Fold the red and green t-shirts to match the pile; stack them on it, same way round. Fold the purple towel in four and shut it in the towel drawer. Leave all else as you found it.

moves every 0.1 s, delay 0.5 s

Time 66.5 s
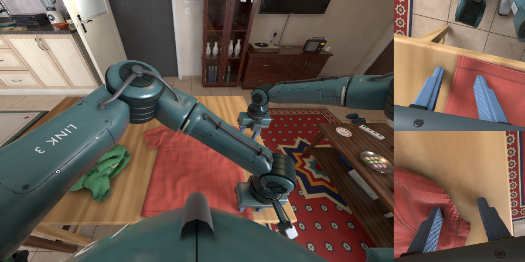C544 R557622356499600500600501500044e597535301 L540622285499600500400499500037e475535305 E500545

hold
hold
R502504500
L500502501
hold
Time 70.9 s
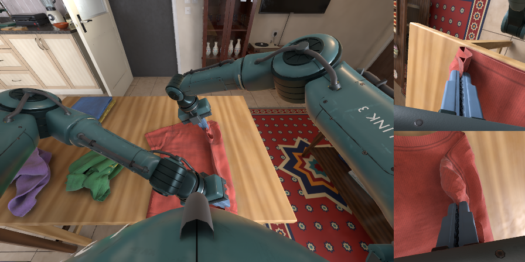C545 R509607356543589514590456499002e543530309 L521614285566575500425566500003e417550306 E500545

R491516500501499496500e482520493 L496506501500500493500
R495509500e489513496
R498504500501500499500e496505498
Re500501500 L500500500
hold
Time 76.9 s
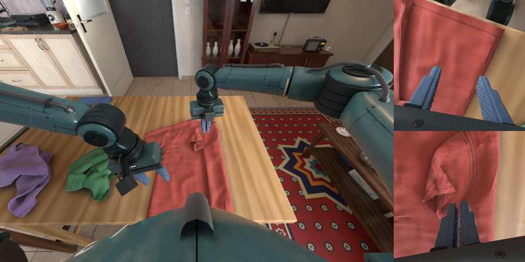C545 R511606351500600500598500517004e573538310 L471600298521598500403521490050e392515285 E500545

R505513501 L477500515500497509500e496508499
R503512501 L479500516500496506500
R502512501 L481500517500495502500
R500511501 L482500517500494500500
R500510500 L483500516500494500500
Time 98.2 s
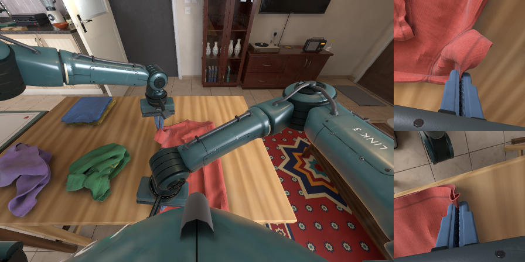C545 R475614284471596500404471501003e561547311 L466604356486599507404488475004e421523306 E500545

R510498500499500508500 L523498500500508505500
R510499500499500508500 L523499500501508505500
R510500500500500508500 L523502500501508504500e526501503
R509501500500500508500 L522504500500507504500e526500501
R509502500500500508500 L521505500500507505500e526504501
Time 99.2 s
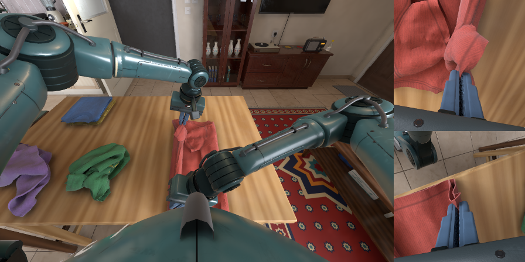C545 R486612284446584500416446501003e588553304 L489600356474595515404473502004e445522309 E500545

R507504500500500508500 L516514500500507504500
R507505500500500508500 L516515500500508504500
R506506500500500508500 L514516500500508505500e517519498
R506506501500500508500 L513516500499508506500e517525498
R505506500500500508500 L511517500499507505500e516525498
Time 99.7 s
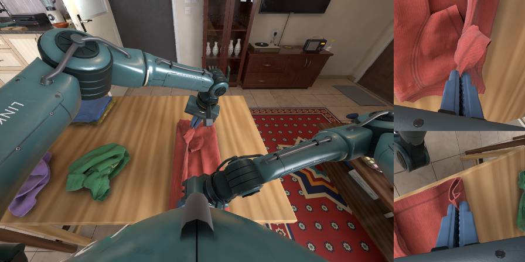C545 R490613284435576500424435501003e600558297 L499605356467593519408464515004e458528309 E500545

R504506500500500507500 L510516500499507505500e515520496
R503504500500500505500 L506510500500505503500
R501501500
hold
L500500500
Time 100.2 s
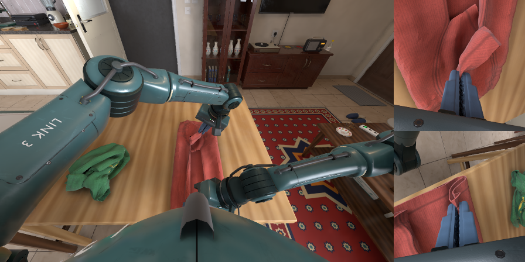C545 R493616284425567500433425500003e607561291 L506612356462590522414457527004e466536308 E500545

hold
hold
R500500500500500499522 L500500501499500500527
L500499501
R501498500 L501498500
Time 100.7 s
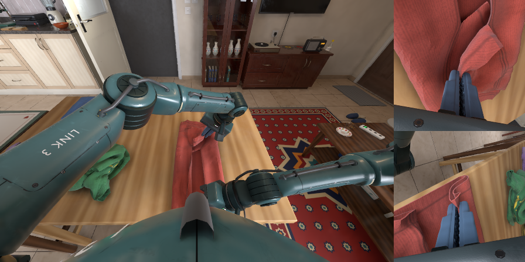C545 R495618284421561500439421500003e610563287 L509616356460588524418454533004e470541307 E500545

R502496500 L502497499
R502496500 L503498499
R503496500 L504499498
R509496500 L507499496500500497500
R514496500 L512498494500500494500
R516497500 L514498494500500493500
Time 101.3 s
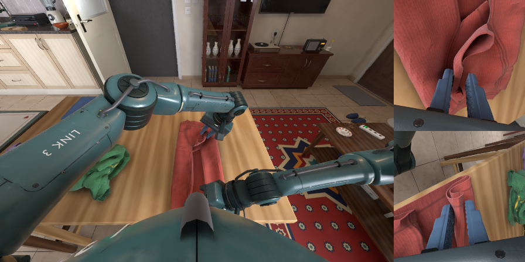C545 R495617284421562500438421500022e610562287 L509616356460589524418454533024e470541307 E500545

R516497500 L513498493500500493500
R513495500499500497500 L506494495499497493500
R509493500499501494500 L498489497498495494500
R507492501498501493500 L493487499498494494500
R508491500498502493500 L492487499498494494500
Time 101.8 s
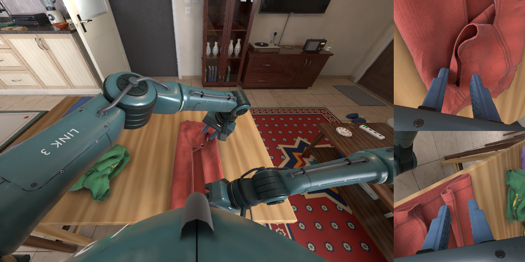C545 R499615284421562500438421500025e615557285 L513615354465591524415459533031e470540307 E500545

R508492500499502493500 L493488498498493493500
R507492500499501493500 L493488498497493494500
R507492501499501493500 L493487498497494494500e484489502
R507492500498501493500 L493488499498494494500
R507492500498501494500 L493488499498494494500
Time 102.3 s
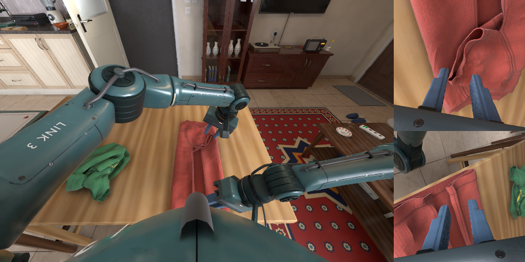C545 R505612284425567500433425502025e617550284 L514611352473594520410468529031e464538309 E500545

R507493501499501494500 L493488498497493494500
R505495501499501495500 L493487498497493494500
R502498501 L494488498498494494500
L496492500
L499497500499499499500
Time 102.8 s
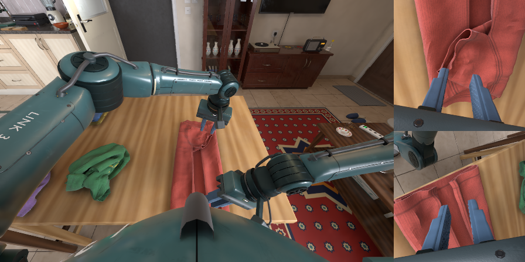C545 R509607284435576500424435507025e617542285 L510604351484598513403481518031e453532311 E500545

hold
hold
R498501502501499496540 L495501503500493499520
R496501503501499492540 L490501506499487498500
R494501505501499490540e476485522 L487500507499485498500
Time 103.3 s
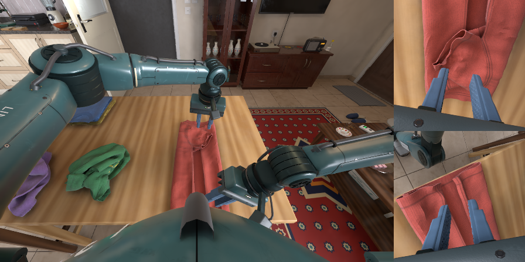C545 R511605285440580500421440508025e616539286 L508599350491599509401490509031e447531311 E500545

R494502505501499490540e474487521 L487500506499485498500
R495502504501499490540e474488519 L488500507499484498500
R495502504500499490540e475489517 L488500507499484498500
R495502505501498490500 L488500507499485498500
R495502505501498490500 L488500506499485498500
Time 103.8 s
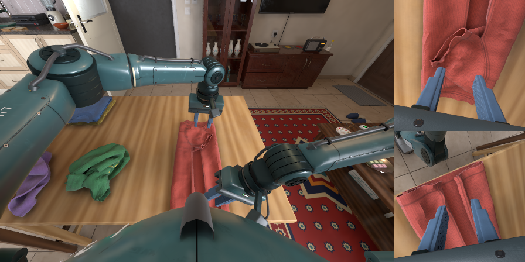C545 R510606286445584500416445507041e610536291 L505599352492599506400492497048e445531311 E500545

R494501505501499490500 L488500506499485498500
R495501505501499490500 L488500507500485498500
R495501505501499490500 L488500507500485497500e492498500
R495501505501499490500 L489500507499485497500
R495501504500499490500 L488500507499485498500
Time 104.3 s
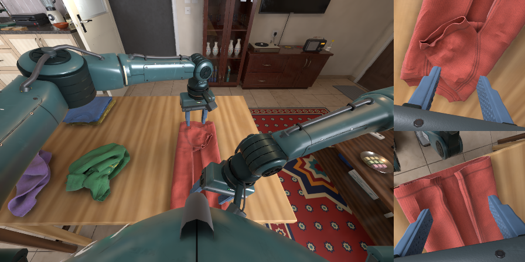C545 R507607288460592499408460504081e599531299 L499599355494600503404495472051e441532311 E500545

R495501504500498491500 L489501507499485498500
R497503503501499493500 L491501506499485497500
R499506501501500495500 L493502506499486497500
R500508501500500497500 L494503506499487497500
R500508500500500497500 L495503506499487497500
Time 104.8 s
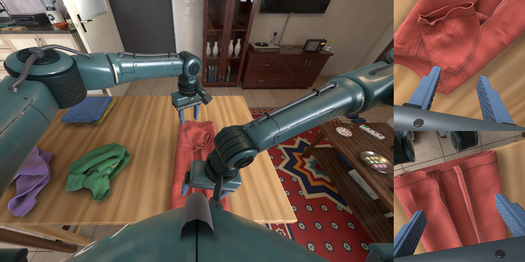C545 R504607290477597500403477502094e585526305 L493599359498600501415499447051e437532311 E500545

R500508500500500497500 L494503506499486497500
R500507500500500497500 L494503506499486497500
R501507500500500497500 L494503506499486497500e495501499
R501508500500500497500 L494503506499486497500e495500499
R500508500500500497500 L494502506499486497500e495501499
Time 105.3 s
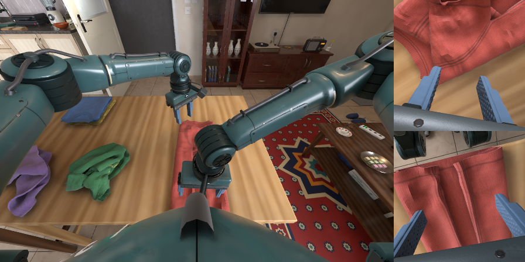C545 R503610292490599500401490500094e575526308 L488600362504600499434502425051e433534311 E500545

R500507500500500497500 L494503506499487497500e495502499
R500507500500500497500 L494503506499487497500
R500507500500500497500 L494502506499487497500
L497502503500492498500
L499501501
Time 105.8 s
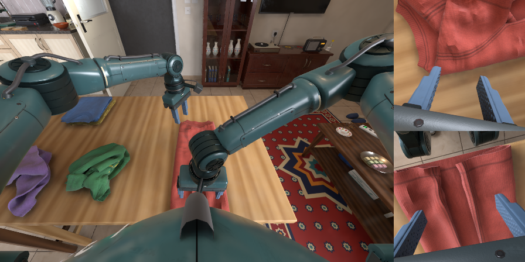C545 R503614292495600500400495500094e572527309 L485601365509600499454503411051e431535310 E500545

R500500500 L500500500500500500500
hold
hold
hold
R500501500
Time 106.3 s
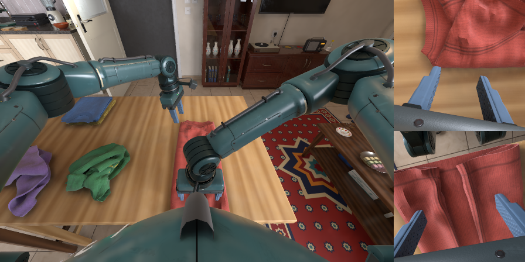C545 R503617292500600500400500500094e568529310 L483603368514599500474504403051e428537310 E500545

hold
R500501500
R500501500
R500502500
hold
R500501500
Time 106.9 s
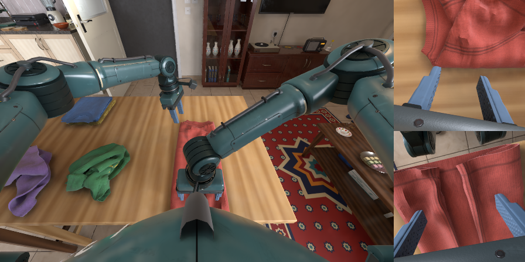C545 R503617292500600500400500500094e568529310 L482603368514599500474503403051e428537310 E500545

R500501500
R500502500
R500502500
R500502500
hold
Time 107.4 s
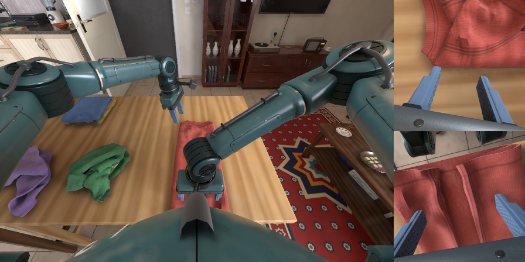C545 R503618292500600500400500500094e568529310 L482603368514599500474503403051e428537310 E500545

hold
hold
R500501499
R500501496
R500501493
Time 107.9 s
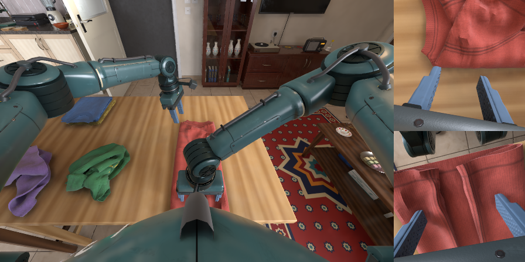C545 R503619292500600500400500500094e568530310 L482603368514599500474503403051e428537310 E500545

R500501493
R500502493
R500502493
R500502493
R500502493
R500502492
R500501492
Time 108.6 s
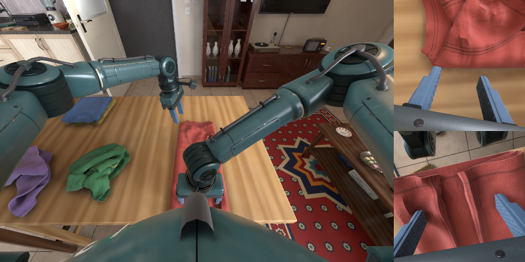C545 R503619289500600500400500500094e567531310 L482603368514599500474503403051e428537310 E500545

R500501495
hold
hold
hold
R500496503
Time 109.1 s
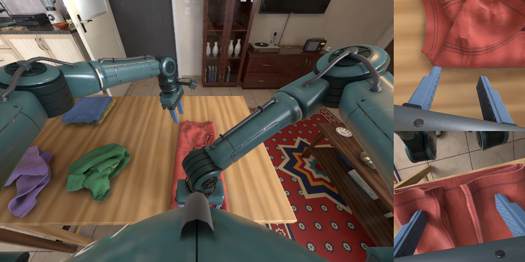C545 R503620286500600500400500500094e566531310 L482603368514599500474503403051e428537310 E500545

R500493506499500499500
R500494509
R500498510500500500500
R500500510
R500501508
R500505505
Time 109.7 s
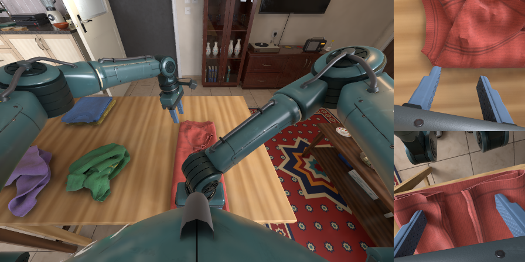C545 R503620285500600500400500500094e565531310 L482603368514599500474503403051e428537310 E500545

R500508502
R500507500
hold
hold
hold
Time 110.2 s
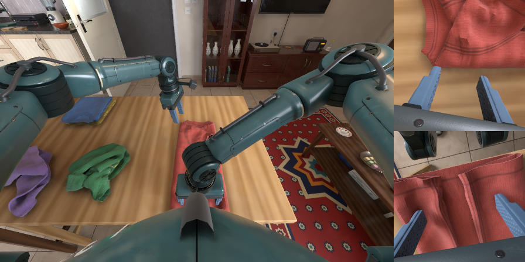C545 R503619290500600500400500500094e567531310 L482603368514599500474503403051e428537310 E500545

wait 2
R500501500
R500502500
R500502500
R500502500
R500503500
hold
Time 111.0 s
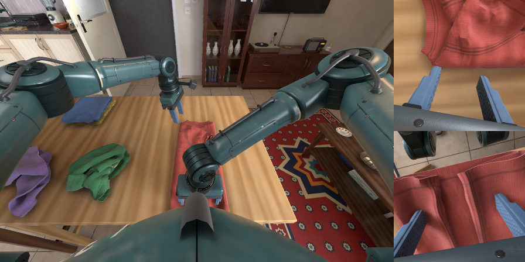C545 R503621290500600500400500500094e567532310 L482603368514599500474503403051e428537310 E500545

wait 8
R500502499
R500502496
R500502494
R501502492
R501502492
R500502492
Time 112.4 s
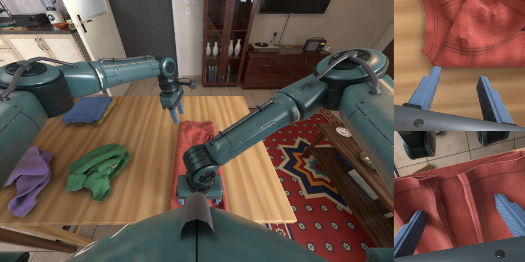C545 R503622290500600500400500500094e567533310 L482603368514599500474503403051e428537310 E500545

R500502493
R500502493
R501501492
R501502492
R501502492
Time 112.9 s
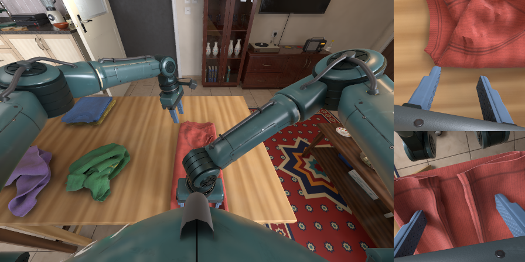C545 R503622287500600500400500500094e566533311 L482603368514599500474503403051e428537310 E500545

R501502493
R500502494
hold
hold
hold
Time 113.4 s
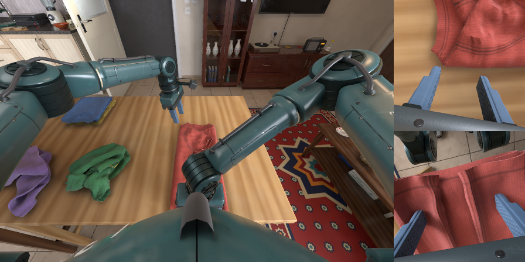C545 R503622284500600500400500500094e565533311 L482603368514599500474503403051e428537310 E500545

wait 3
R503488501499504500490 L499500501500498500500
R504474504499508500490 L498500502499495500500
R505467507500510500490 L497500503499494500500
R505469508500510500465 L498500503499494500500
R507479516500511500500
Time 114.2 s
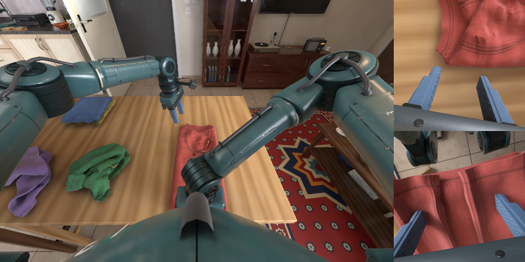C545 R503622282500600500400500500094e564533311 L482603368514599500474503403051e428537310 E500545

R510489525500514500500 L500501501499498500500
R512495530500515500500 L500501501499498500500
R512496530500515500500e518496494 L500501501
R511495530500516500500 L500500500499499500500
R511495529500516500500 L500501500499499500500
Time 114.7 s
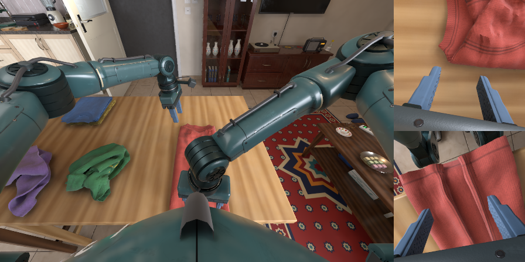C545 R506608287500600500401500517066e573525308 L481603369514599500483502402051e429537310 E500545

R511496530500515500500 L500501501499498500500
R511496530500515500500 L500501501
R511496529500515500500 L500501501499498500500
R512495529500515500500
R512495530500515500500e505498497
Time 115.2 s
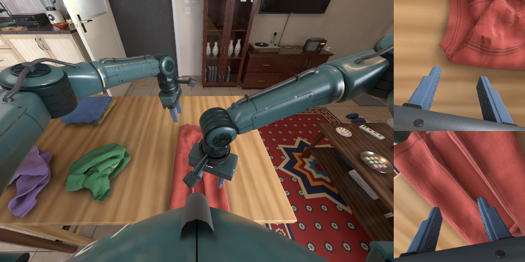C545 R512605302500600499410500545050e583524305 L481603370514599498485500401051e430538310 E500545

R511495530500516500500 L500500501500499500500
R511496530501516500500 L500501501499498500500
R512496530500515500500 L500501501499498500500
R512496529500515499500 L500501501499499500500
R510496530500515500500 L500501501499499500500
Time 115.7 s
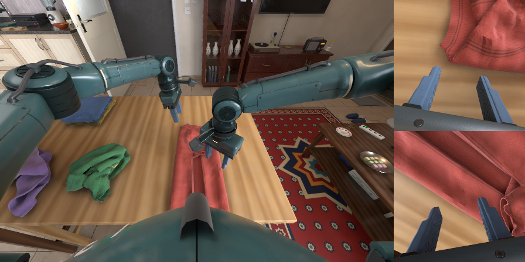C545 R518603318499600499426500567050e588524303 L481603370514599497488499401051e431538310 E500545

R504500532499515501500e493503504 L502502501499498500500
R498505534498514502500e487507507 L504503502499497500500
R494507535498514503500e483510509 L505504502
R494507535498514503500e482513509 L504504502498498501500
R494507536498515503500e481513508 L505503502498498501500
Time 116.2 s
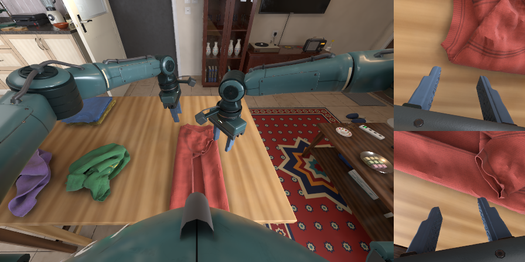C545 R524601332500600499446501584050e590525303 L481604371514599496490498400051e432539311 E500545

R494507536498514504500e479513508 L505504502499497500500
R494506536498514504500 L505504503499497500500
R494506536498514503500 L504503503499498500500
R495507536498514503500 L505503502499498500500
R495509534498513503500 L504506502499498500500
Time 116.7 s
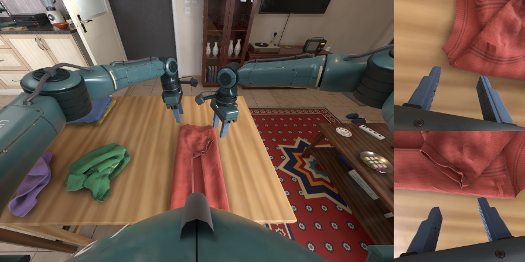C545 R523604350495600496470503595050e583529306 L483605371514599494495495400051e436540311 E500545

R497520523499509502500 L502519503
R499530511 L501530503
R501524504 L500524502
R500509502
hold
